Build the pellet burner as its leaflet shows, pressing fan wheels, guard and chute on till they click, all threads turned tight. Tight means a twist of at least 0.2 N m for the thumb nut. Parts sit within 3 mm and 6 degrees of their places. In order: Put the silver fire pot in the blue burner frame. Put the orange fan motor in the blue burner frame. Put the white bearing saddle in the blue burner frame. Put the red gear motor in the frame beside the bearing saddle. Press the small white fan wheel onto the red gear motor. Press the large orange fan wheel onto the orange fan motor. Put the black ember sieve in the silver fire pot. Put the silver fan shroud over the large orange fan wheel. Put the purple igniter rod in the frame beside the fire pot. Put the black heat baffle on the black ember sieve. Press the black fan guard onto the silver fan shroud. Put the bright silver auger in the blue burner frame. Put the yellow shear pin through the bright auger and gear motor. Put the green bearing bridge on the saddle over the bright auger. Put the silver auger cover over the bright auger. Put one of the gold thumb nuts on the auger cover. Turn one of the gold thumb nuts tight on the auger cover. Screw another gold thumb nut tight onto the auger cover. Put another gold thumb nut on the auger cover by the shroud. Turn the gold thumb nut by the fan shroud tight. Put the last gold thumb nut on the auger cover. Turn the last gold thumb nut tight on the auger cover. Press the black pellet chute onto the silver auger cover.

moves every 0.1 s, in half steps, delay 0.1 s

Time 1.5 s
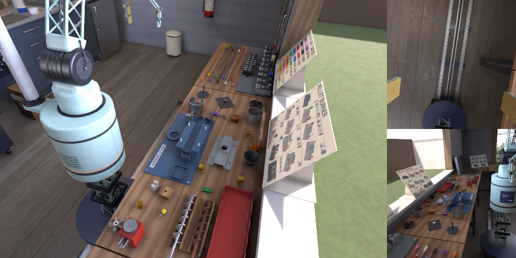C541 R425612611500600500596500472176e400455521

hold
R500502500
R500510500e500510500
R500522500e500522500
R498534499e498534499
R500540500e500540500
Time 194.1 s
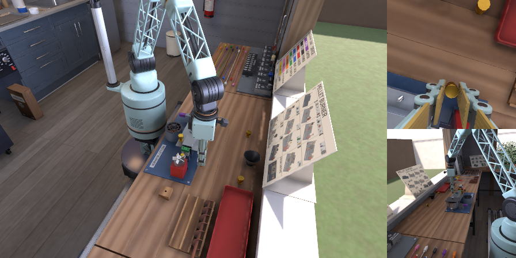C541 R514683414500600499492499400024e469527497

R494448542502416501500
R494456542502414501500
R494470542502412501500
R494478542503412502500
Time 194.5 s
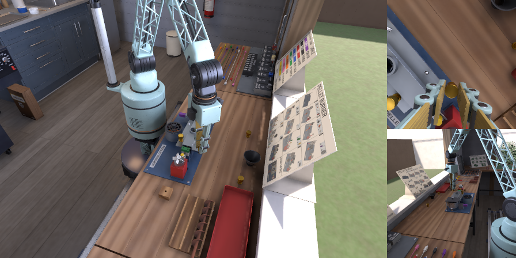C541 R513672423501600499551498414024e465519506

R494484542502414501500
R495486540502418501500
R494488537502426501500
R494492530502436501500
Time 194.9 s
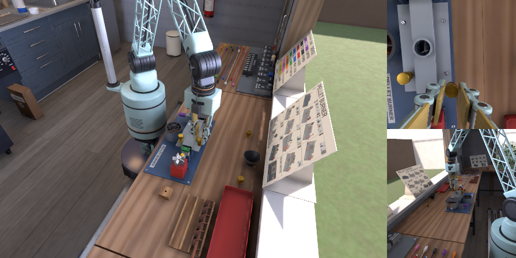C541 R512669432501600499591499459024e463515514

R494498523502450501500
R498504518502462501500
R499514512502476501500
R500524507502488501500
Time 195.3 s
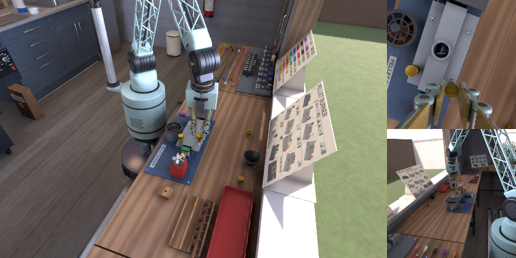C541 R511669436500600499600500493024e462513517

R499520502
hold
R500500500
hold
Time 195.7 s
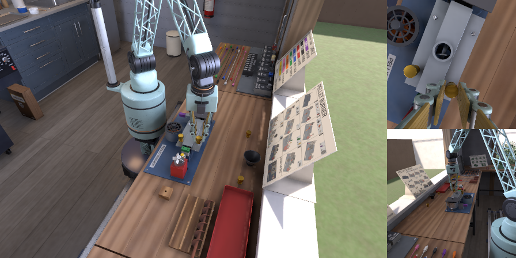C541 R511672437500600500600500496024e463514515

hold
R500500500500498500500
R502504501
R502508501
R500512500
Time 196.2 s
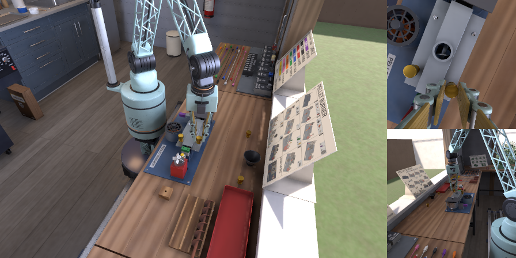C541 R511673437500600500600500497024e463514515

R500512500
R500512500
R500508500
R500504500
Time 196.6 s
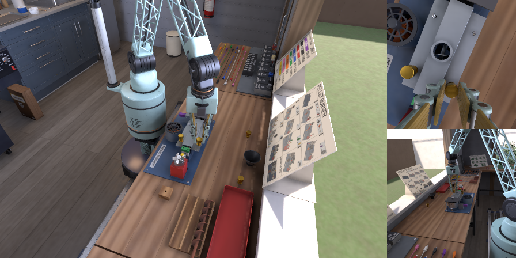C541 R511675437500600500600500497025e464515514

hold
hold
R500504500500534500500
R500504500500568500500
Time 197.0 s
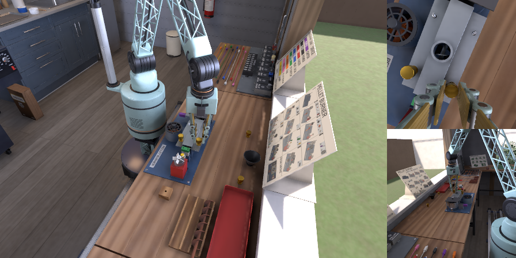C541 R511675437500600500600500497024e464515514

R500504500500582500500
R500504500500584500500
R500504500500584500500
R500504500500584500500
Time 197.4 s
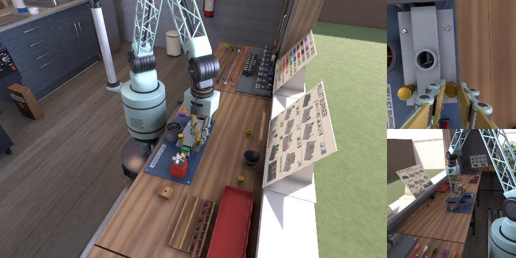C541 R511675437500600500584500446024e464515514

R500504500500576500500
R500504500500546500500
R500504500500518500500
hold
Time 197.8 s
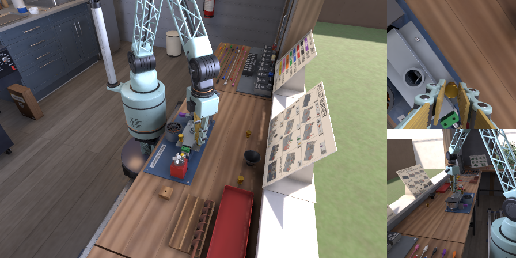C541 R511675437500600500548500412024e464515514

hold
R499504502500500500510
R499504502500500500505
hold
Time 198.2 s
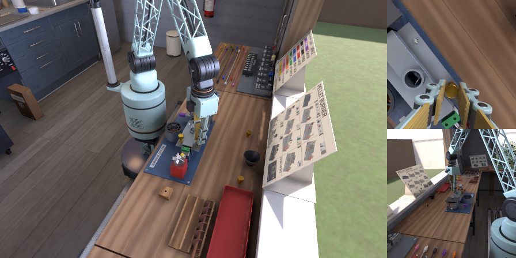C541 R511675437500600500547500412025e464515514

R500502500
R504500501
R518498502
R527498506
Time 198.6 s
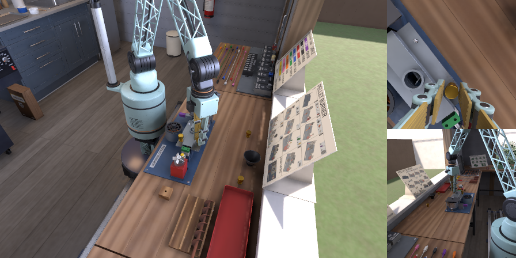C541 R511676437500600500547500412030e464515514

R515498513
R494498513
R465498495
R448500477
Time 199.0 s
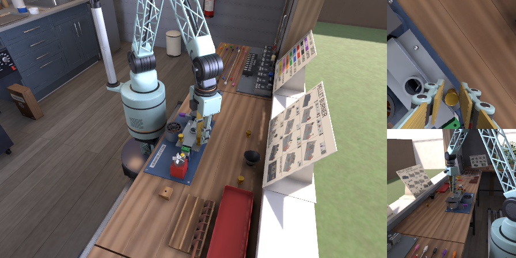C541 R513675439500600499547499412031e465515516

R462500474
R496500485
R533500505
R549500524
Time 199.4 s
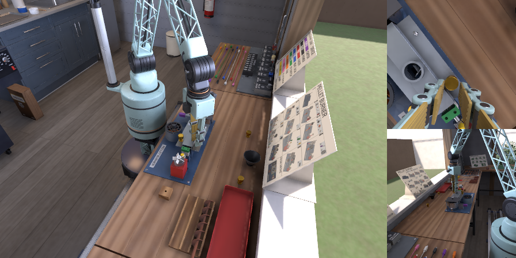C541 R509675435501600500547500412030e462515513

R535500526
R503500517
R465500495
R448500477
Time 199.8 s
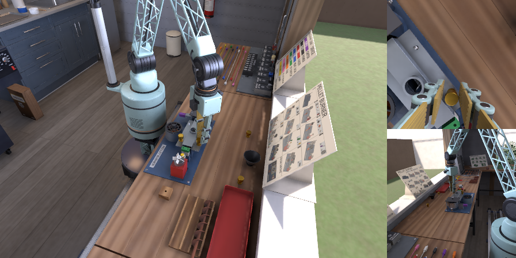C541 R513675439500600499547499412031e465515516

R462500474
R497500483
R534502504
R549500524
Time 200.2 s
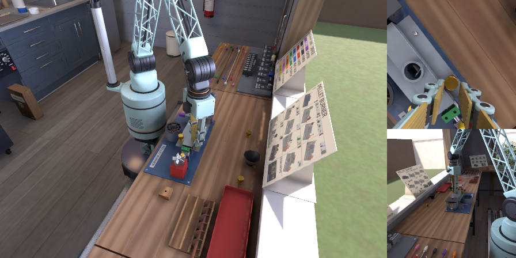C541 R509675435501600500547500412031e462515513

R535500526
R503500517
R465500495
R450500478
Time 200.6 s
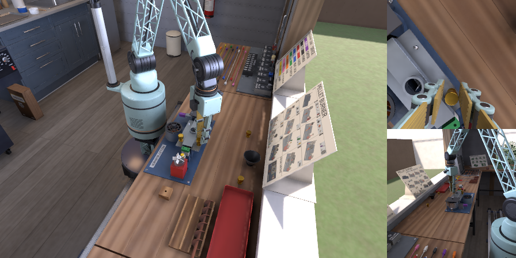C541 R513676439500600499547499412031e466515515

R462500474
R497500483
R534500504
R549500524
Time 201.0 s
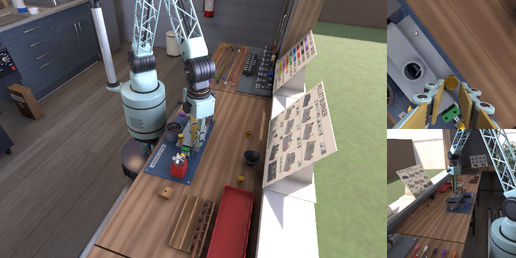C541 R509676435501600500547500412031e462515513

R535500526
R503500517
R466500496
R450500478
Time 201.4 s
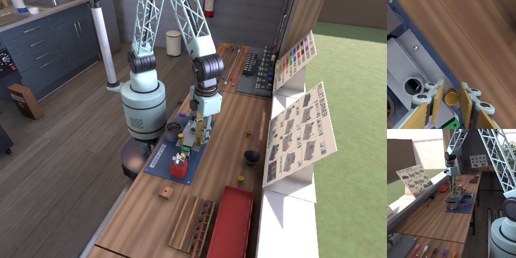C541 R513676439500600499547499412031e465515515

R462498474
R494498484
R533500505
R549502524
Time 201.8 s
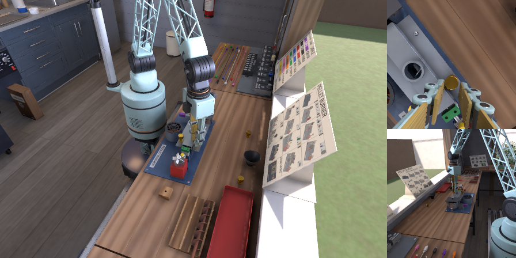C541 R508675435501600500547500412030e462515513

R537500527
R503500517
R465500495
R448500477
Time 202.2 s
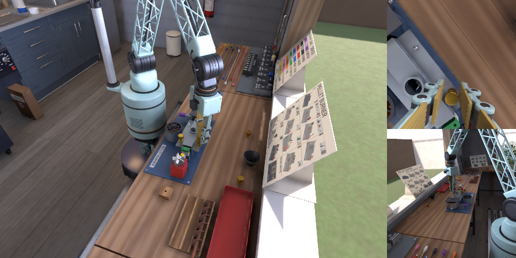C541 R513675439500600499547499412031e465515516

R462500474
R497500483
R534500504
R549500524
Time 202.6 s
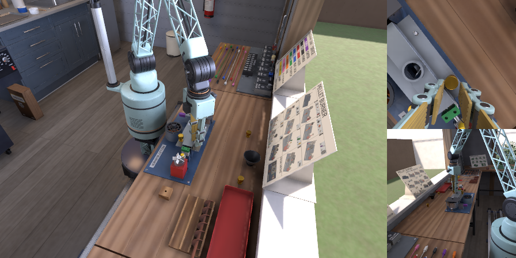C541 R508675435501600500547500412031e462515513

R537500527
R503500517
R465500495
R448500477
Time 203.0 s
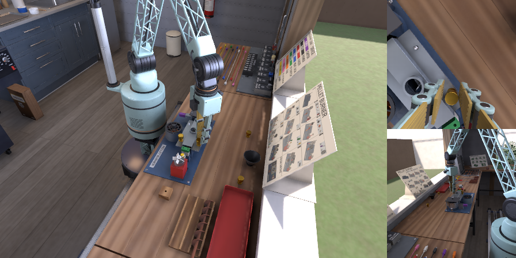C541 R513676439500600499547499412031e465515516

R462500474
R497500483
R533500505
R551500525
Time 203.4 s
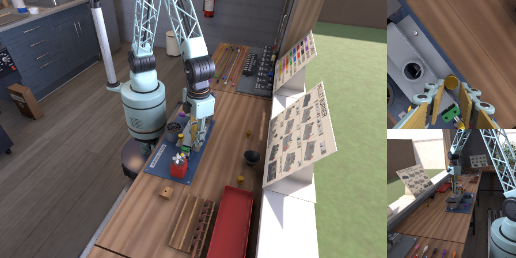C541 R508675435501600500547500412030e462515513

R537500527
R503500517
R465500495
R448500477
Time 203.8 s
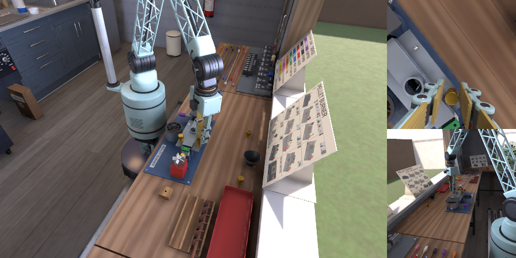C541 R513676439500600499547499412030e465515516

R462500474
R494500484
R531500504
R549500524
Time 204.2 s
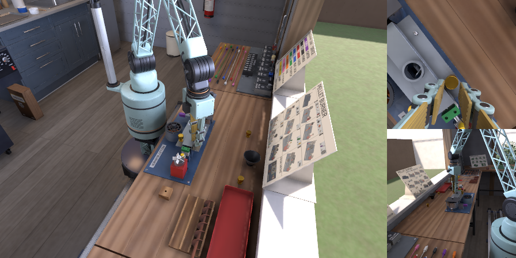C541 R508675435501600500547499412030e462515513

R537500527
R505502518
R466500496
R450500478
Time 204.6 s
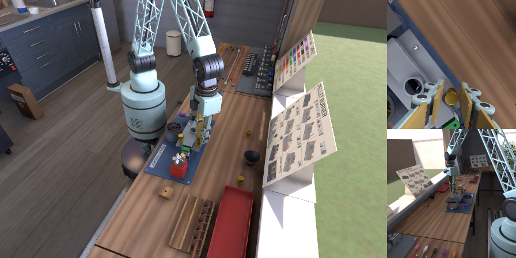C541 R514676439500600499547499412031e466515515

R460500473
R489500481
R514500500
R522500517
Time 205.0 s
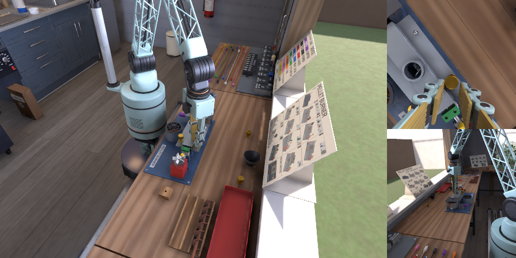C541 R508676435501600500547500412030e462515513

R519500515
hold
R500500500
hold
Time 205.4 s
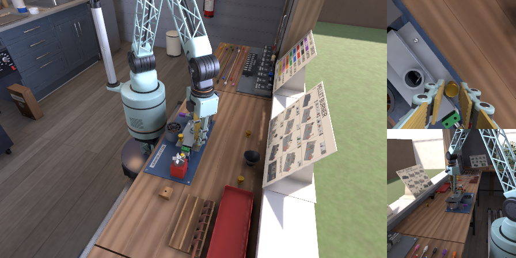C541 R511675437500600500547500412030e464515515

R500500500500500500471
hold
hold
hold
hold
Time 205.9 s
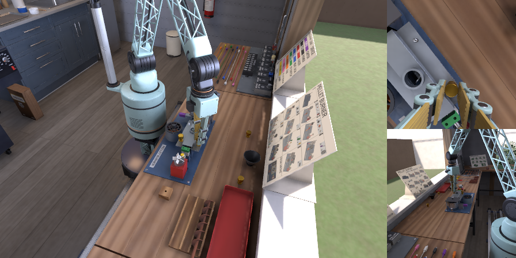C541 R511675437500600499547499412025e464515514

hold
R500500500500508500500
R500500500500538500500
R500500500501568498500
R500500500501584498500
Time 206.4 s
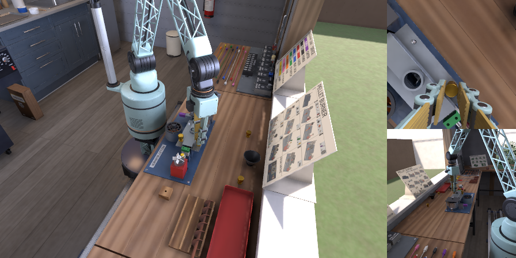C541 R511675437500600499537499407024e464515514

R499500502500588500500
R499500502500570500500
R502500501500538500500
hold
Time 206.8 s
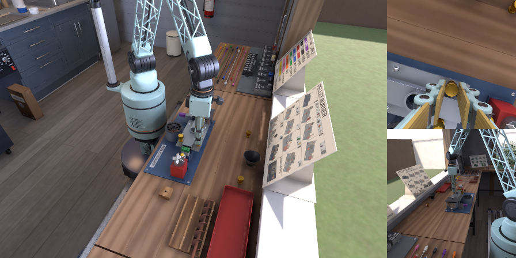C541 R511675437500600499482499402025e464515515

hold
hold
R502504501501536498500
R500506500501570498500
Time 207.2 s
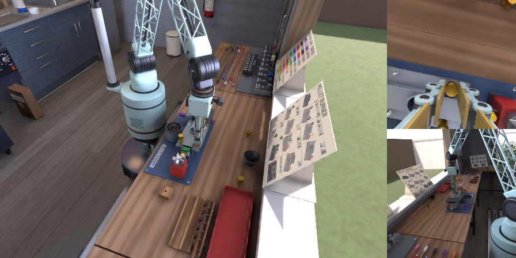C541 R511675437500600499478499402024e464515515

R500506500501588498500
R499506502502588501500
R502506501502590501500
R502506501500588500500
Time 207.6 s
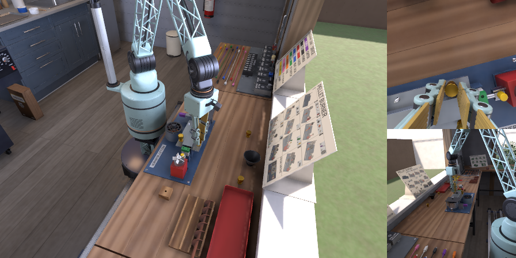C541 R511676437500600500431500428025e464515514

R499506502500588500500
R499506502501588498500
R500504500501588498500
R501504498501590498500
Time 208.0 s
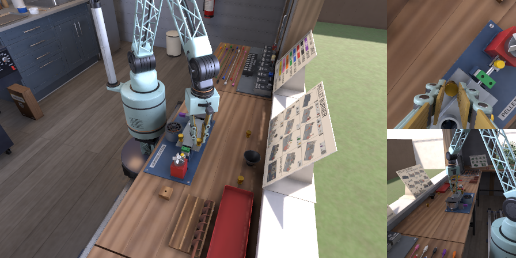C541 R511676437500600499402500482025e464515515

R500504500502590501500
R499504497500570500500
R500504500500536500500
hold
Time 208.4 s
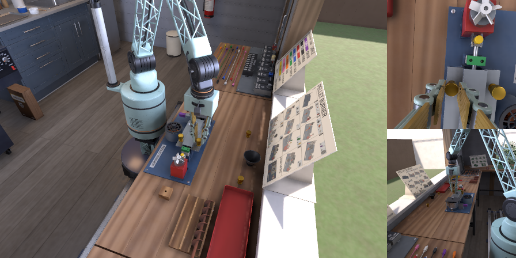C541 R511676437501600500408501539025e464515514

hold
R498504499501502498515
hold
hold
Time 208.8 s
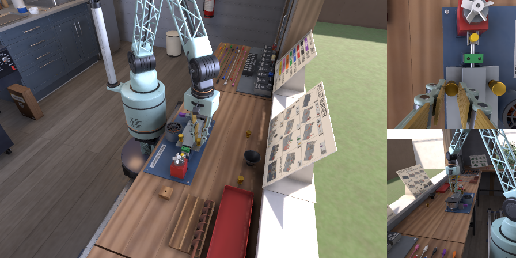C541 R511676437500600500410500543024e464515514

hold
R500496500
R501482498
R502466497499498502500
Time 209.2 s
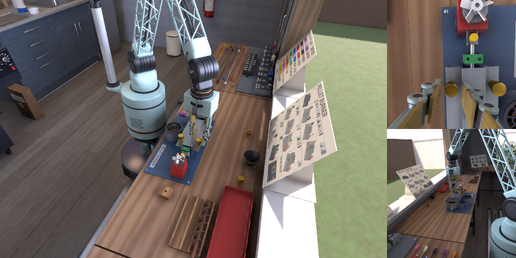C541 R511676437501600500410501544040e464515514

R507464493499492502500
R515472488500484500500
R527484477502470501500
R540494466502456501500
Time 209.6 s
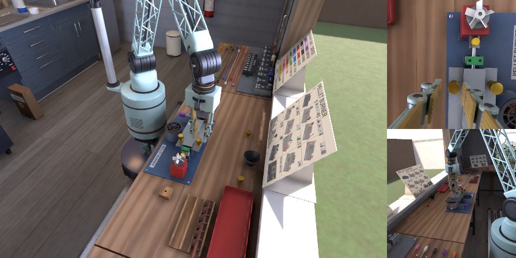C541 R512670435500600499408500539040e463514516

R556506453500442500500
R563514446500432500500
R572524440498424499500
R575532435498420499500
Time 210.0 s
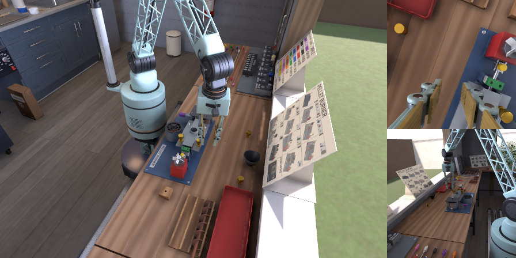C541 R523670427499600500400499500040e470520509

R575536435499418497500
R575536435498418496500
R571534437498424496500
R567530444496432495500
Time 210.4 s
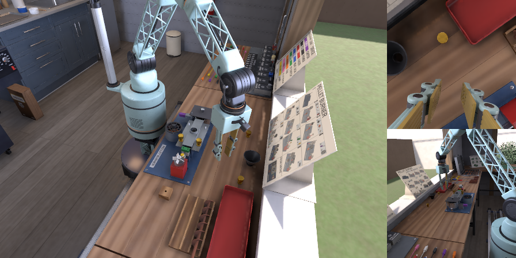C541 R538676413499600502417500444040e481532496

R558528450496440495500
R550524459495446497500
R541520465497456498500
R532518474497466498500
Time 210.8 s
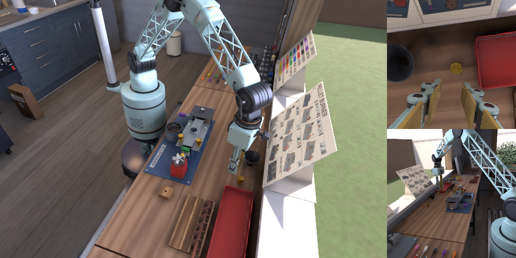C541 R550682402499600501451501413040e490544487

R523516480498476496500
R516514487498484496500
R506510492
R502504497497498498500
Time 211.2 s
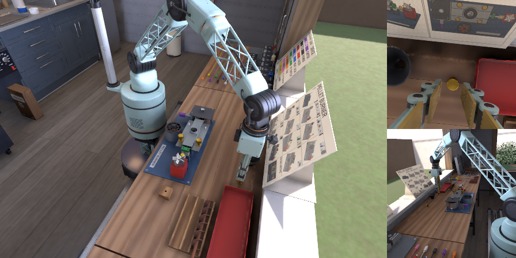C541 R556685398499600501469501405040e494550484

hold
hold
R500516500500500500500
R502528501
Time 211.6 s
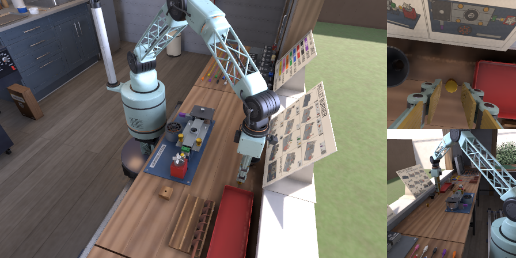C541 R556686397500600500470500405040e494549484

R502534501
R500526500
R498514499
R500506500
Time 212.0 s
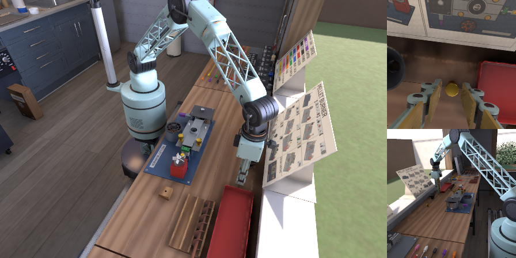C541 R556692398500600500470500405040e495552482

hold
hold
R500500500500500500461
hold
hold
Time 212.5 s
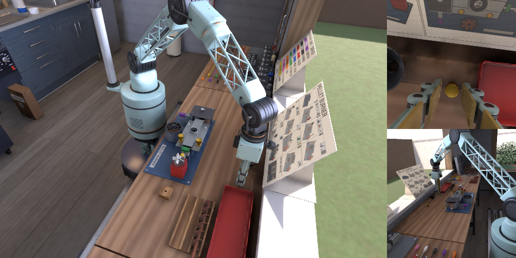C541 R556692398500600500470500405040e495552482

hold
hold
hold
R500498500
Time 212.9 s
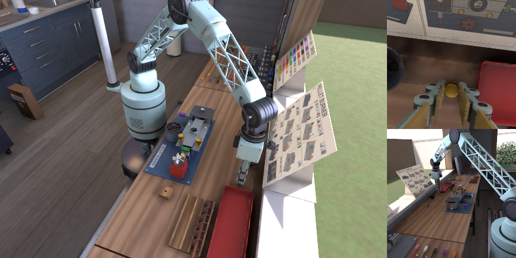C541 R556692398500600500470500405025e495552482

R495484504500496500500
R490470510500490500500
R479464527500478500500
R465470544500466500500
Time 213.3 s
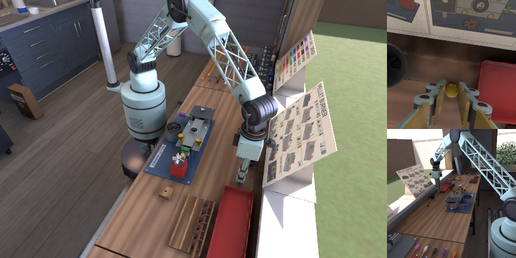C541 R555689399500600500473500404024e494550484

R450466563502450501500
R436460580502436501500
R427458590502426504500
R422456597502422504500
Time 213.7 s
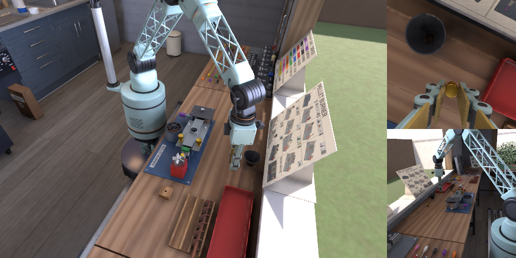C541 R546683411501600499507499400024e486536494

R421454599504420505500
R420454600504420505500
R421454599504418505500
R421456599506420506500
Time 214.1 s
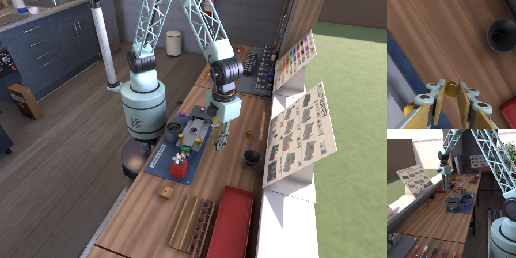C541 R530673431502600497561497421024e473519512

R426460592506424506500
R432470587506430506500
R434482583506432506500
R437494578505434503500
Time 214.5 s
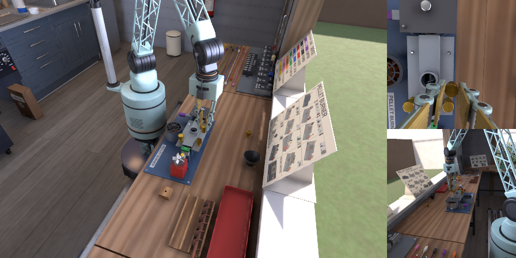C541 R514665451501600498594498465024e460507529

R445506571505442503500
R451512561503450502500
R463520547502460504500
R472522534502472504500
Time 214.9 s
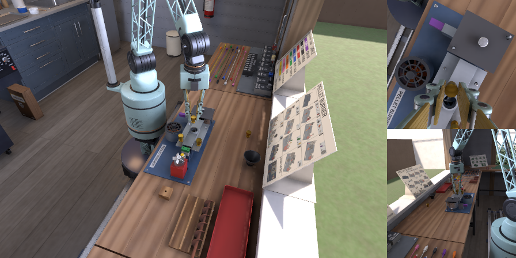C541 R503666466501600499600499508024e452502540

R485528519503484502500
R490528510503492502500
R498520503
hold
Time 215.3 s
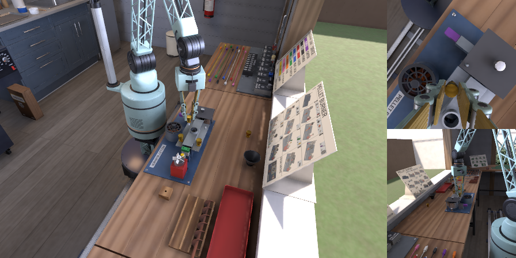C541 R498671472500600500598500522024e452502540

hold
hold
hold
R500502500
R502508501
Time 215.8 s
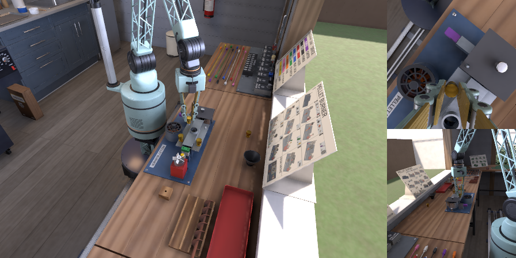C541 R498672472500600500598500522024e452502539

R502512501
R500514500
R498512499498498499500
hold
